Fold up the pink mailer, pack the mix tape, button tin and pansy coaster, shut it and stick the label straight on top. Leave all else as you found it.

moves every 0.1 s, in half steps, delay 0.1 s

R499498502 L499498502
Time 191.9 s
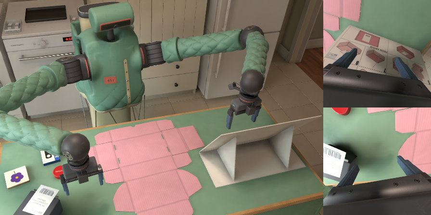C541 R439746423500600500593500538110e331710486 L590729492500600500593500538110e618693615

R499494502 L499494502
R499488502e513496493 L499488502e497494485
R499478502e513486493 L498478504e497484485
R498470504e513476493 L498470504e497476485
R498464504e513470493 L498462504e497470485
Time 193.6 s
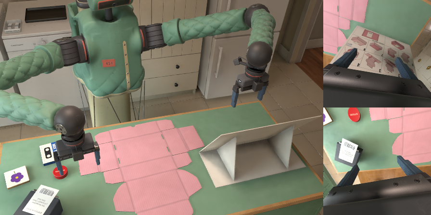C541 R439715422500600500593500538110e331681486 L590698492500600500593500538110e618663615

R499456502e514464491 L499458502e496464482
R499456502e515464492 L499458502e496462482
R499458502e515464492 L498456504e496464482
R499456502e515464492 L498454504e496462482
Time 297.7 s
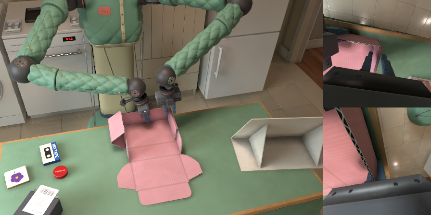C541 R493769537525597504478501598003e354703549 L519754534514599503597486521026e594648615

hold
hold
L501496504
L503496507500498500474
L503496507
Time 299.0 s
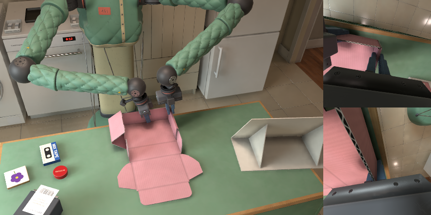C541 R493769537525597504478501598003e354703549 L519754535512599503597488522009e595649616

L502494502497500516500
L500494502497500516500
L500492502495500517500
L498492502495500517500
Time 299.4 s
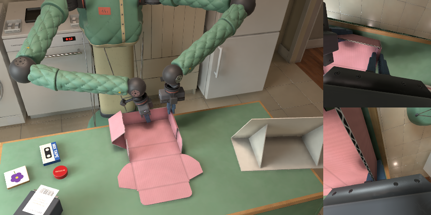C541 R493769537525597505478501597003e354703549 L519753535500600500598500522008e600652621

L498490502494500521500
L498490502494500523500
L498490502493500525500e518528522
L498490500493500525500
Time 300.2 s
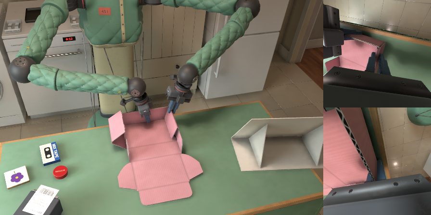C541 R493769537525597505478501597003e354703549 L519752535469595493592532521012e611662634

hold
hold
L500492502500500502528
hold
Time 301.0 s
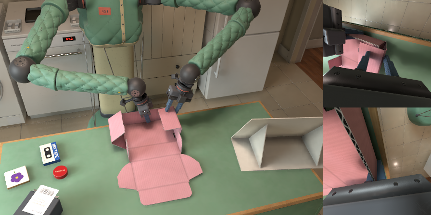C541 R493769537525597504478501598003e354703549 L520752535467594492592534521040e612663636

L498494502500500500516
L504480503501500496500
L511462504501500492500
R498494502 L512454502502500490500
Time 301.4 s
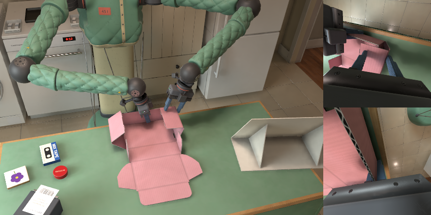C541 R493769537525597504478501598003e354703549 L520749535468595493592533521056e612662636

L510452502502500488500e487472483
L508450500503500486500e482464478
R498496502 L505454493505506485540e477470469
L503470472508530481540e459482439
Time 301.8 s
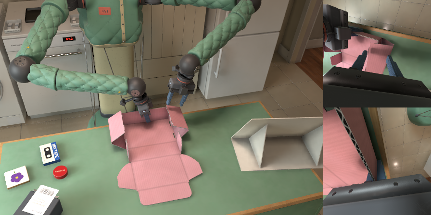C541 R493769537525597504478501598003e354703549 L523739535477597494595524521056e611655636

L500484447510556478540
L498494436512568478540
L496494434512570478540e421500400
L498494436512570478540e416492405
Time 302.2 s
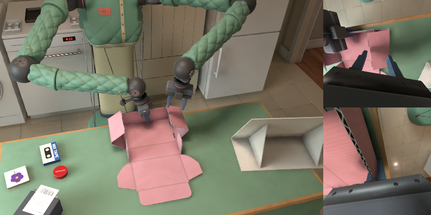C541 R493769536524597504478501598003e354703549 L524737524492599508598509483056e601651623

L497492438512570478540e415496411
L493494440512572478523e412502414
L489498441512572480500e411504420
L484504444512570480500e412506426
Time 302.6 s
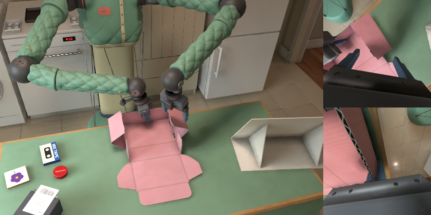C541 R493769537525597504478501598003e354703549 L523736510514598516577500436096e585649606

L479506447510570479500e417512433
L475510448510572479500e416512437
L476510453512568482500e421512444
L483504470507542487500
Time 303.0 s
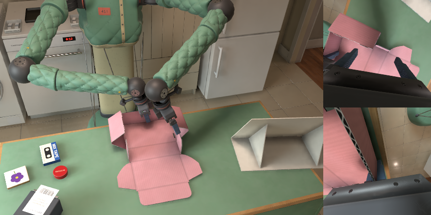C541 R493769537525597504478501598003e354703549 L519738498535593512535499406106e570648594

L494500491501516494500
hold
hold
hold
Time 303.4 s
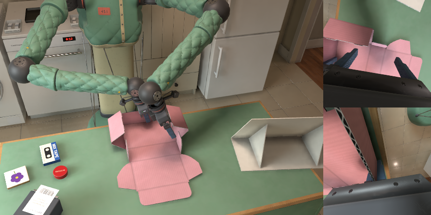C541 R493769537525597504478501598003e354703549 L518739496540591509522500403106e565647590

hold
R500498502
R502498502 L500498502
hold
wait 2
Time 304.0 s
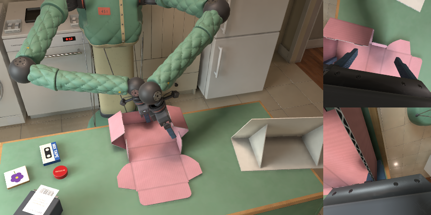C541 R493769537524597504478501598003e355703549 L518739496540591509522500403106e565647590

R498496502499500508500 L501526504500502500500
R498494502495500515500 L509552508
R500492502496500511500 L528554511
R500496502 L546532513e512528502
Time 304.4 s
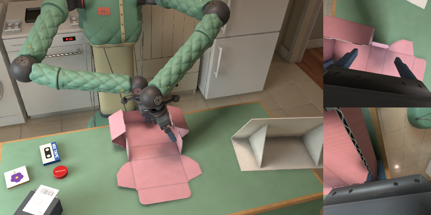C541 R493768537519598502478502598003e357701548 L519747496540591509522500402106e566651590

L560510515e522514512
L568494519e529510518
L570486519e531508520
L574486518e532510522
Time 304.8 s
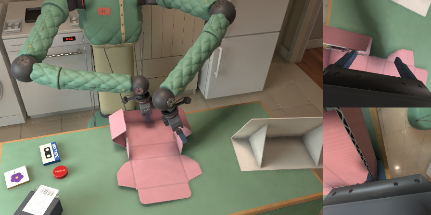C541 R493768536518598501478503598003e358700548 L533749499540591509522500402106e573652595

L574488518e529510520
L564492516e523512517
L541494510e509510506
L509496504
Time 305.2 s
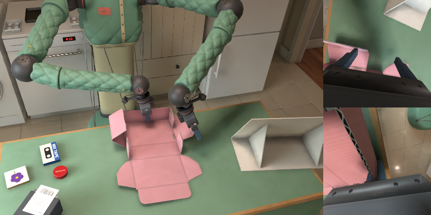C541 R493768537518598501478503598003e358700548 L548747502539592509522500402106e582650602

L464496495
L431500487
L414502484e439520448
L414502484e436518449
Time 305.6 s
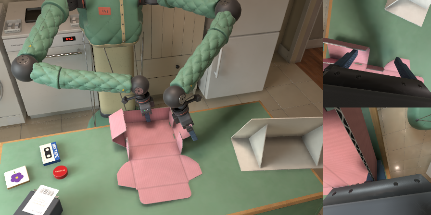C541 R493768536518598502478503598003e358700548 L539748500540591509522500402106e579651600

L414500484e436520451
L421500485e438522454
L451498493
hold
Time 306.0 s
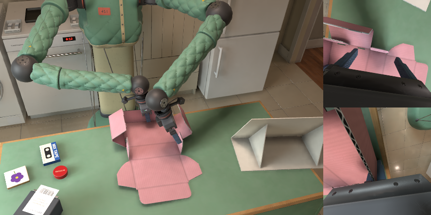C541 R493768536518598502478503598003e358700548 L523749497540591509522500402106e568652592

L499496504
hold
hold
hold
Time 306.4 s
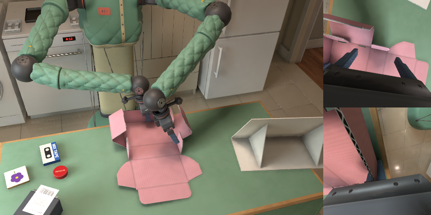C541 R493768536518598501478503598003e358700548 L522749497540591509522500402106e567652591

R498502502502500500500 L512514500498502510500
R498504502505500497500 L524530501496502520500
R498506502505500495500 L530540504496500522500
R498506502505500497500 L521540506495500517500
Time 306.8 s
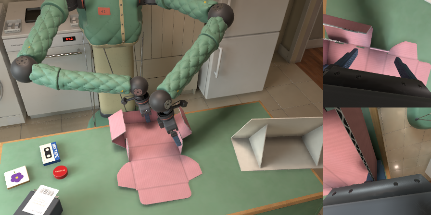C541 R493769536520598503478501598003e357701548 L525753497531595507521500402106e571655593

L515542507495500515500e513540505
R498498502502500500500 L511542508497500514500
L504524513498500510500
L499504518
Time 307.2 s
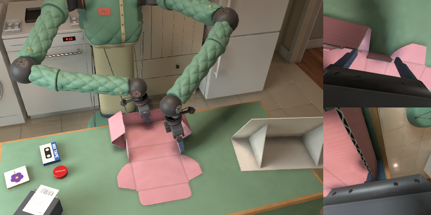C541 R493770536522597505478500598003e356703549 L529763498521598505521500402106e578661597

L495488517
L493480513
L493474513
L495472517
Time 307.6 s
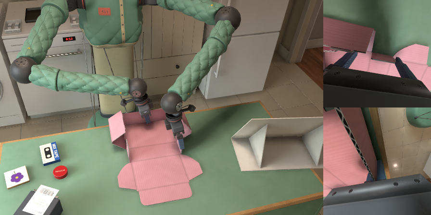C541 R493770537522597505477500597003e356703549 L528761501520598504521500402107e581661599

L496470524
L493468527
L492470531
L492474533e500494500
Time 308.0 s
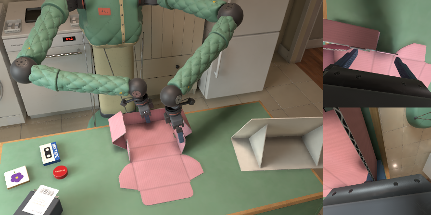C541 R493770536522597505477500597003e356703549 L527755505520598504521500402106e584658602

L492478533e502492502
L490480531
L492488521
hold
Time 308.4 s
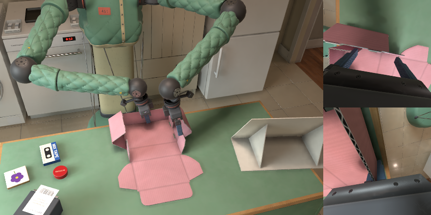C541 R493770536522597505477500597003e356703549 L526751512520598504521500402106e587654606

hold
L498496502
hold
hold
hold
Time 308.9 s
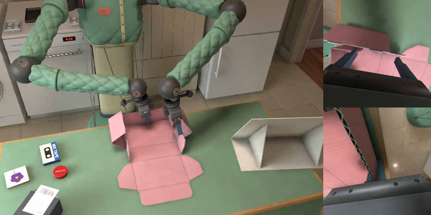C541 R493770536522597505477500597003e356703549 L526751512520598505521500402106e587654606

L497494504
hold
L498496502
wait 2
R497500504 L499488494500500500460
R497504504 L501482484500500500460
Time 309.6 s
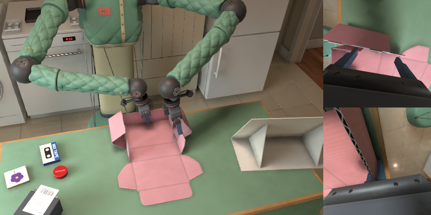C541 R493770536522597505477500597003e356703549 L526751512520598505521500402106e587654606

R498506502 L509484465497500506460
R496508501 L518492450495498513460
L525496446497498518460e490534486
L527498452496500520460e494528491
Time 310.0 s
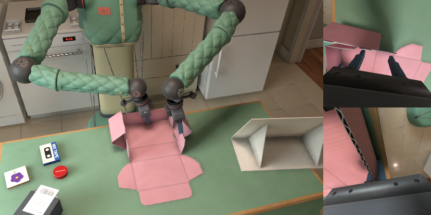C541 R493770537523597505478501597003e356703549 L528748505515599503522500402066e586656605

L538500469494500521460
L547506489494498523460
L533528500495498515500
L508548501497500506500
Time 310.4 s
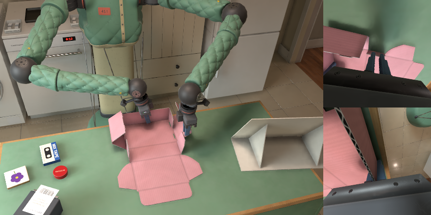C541 R493770536523597505478500597003e356704549 L536749498499600500522501402002e591661609

L474542497
L457518492e466516465
L445504490
R496508501 L453498491
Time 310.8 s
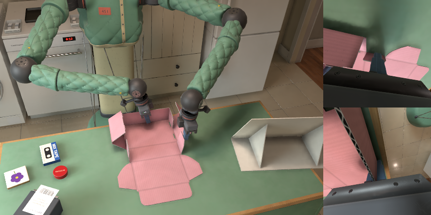C541 R493770536523597505478500597003e355703549 L534758497497600499522500402000e589666607

L482496501
L519490506
L533482510
L523474508
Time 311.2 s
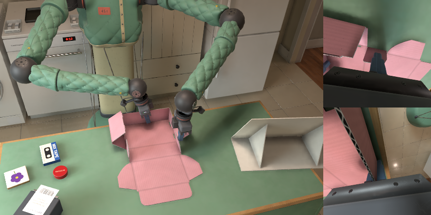C541 R493770536523597505478500597003e356703549 L530757496497600499522500402000e588666606

L499460504501500492500e482480486
L481450503505500485540
L467456504506500477540
L464476507505500474540
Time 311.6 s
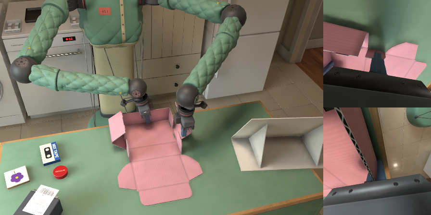C541 R493770536523597505478500597003e355704549 L532750497502600500522500402000e587661605

L475490505503500482540
L489494504501500494540
L500496502500500500540
L502500502500500500540
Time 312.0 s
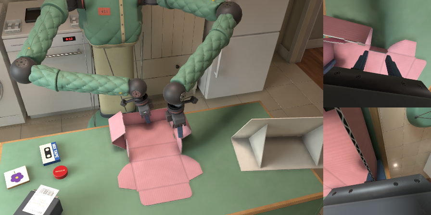C541 R493770536523597505478500597003e356704549 L527747497514599503522500403061e582656601

L502518502500500500525
L501538504e485526483
L503550505
L504548503
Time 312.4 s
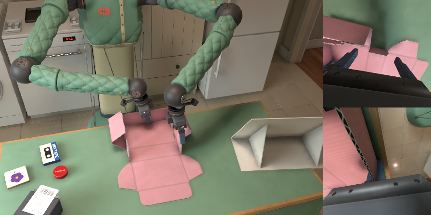C541 R493770536523597505478500597003e356704549 L528752498513599503522500402106e582658601

L506548503
L506542503
L502526502
hold
